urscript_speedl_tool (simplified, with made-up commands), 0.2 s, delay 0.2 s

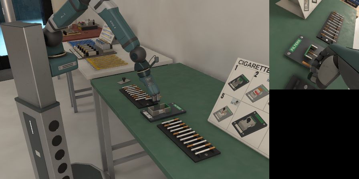R 66 533 1149, 9 88 46, 33 41 -85, 0, tips 17 37 106, 19 53 108, 7 44 69. Base. Camera 590, -2 38 92, 100 6 0

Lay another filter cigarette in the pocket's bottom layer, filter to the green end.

speedl(in_tool([0.013, 0.085, -0.003, -0.01, -0.04, 0.06]), a=5)
rq_move(255)
set_thumb([0.000, 0.000, 0.000])
set_index([0.000, 0.000, 0.000])
set_middle([0.000, 0.000, 0.000])
set_base([0.000, 0.000, 0.00])
